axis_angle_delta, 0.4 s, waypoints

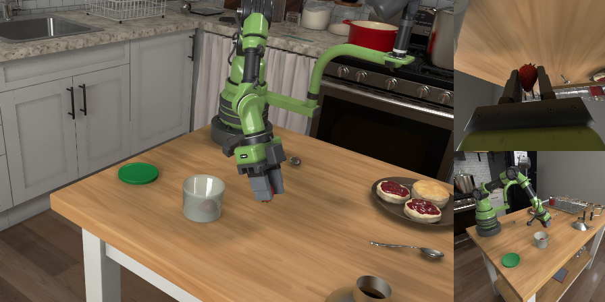R 317 276 74, 7 45 -89, -99 10 -3, 29. Camera 1044 639 547, -75 -49 -44, -58 81 9

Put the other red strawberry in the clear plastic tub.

position: 5.5 -9.7 3.3; rotation: -0.65 -0.10 0.76 29.0; gripper: 2.8
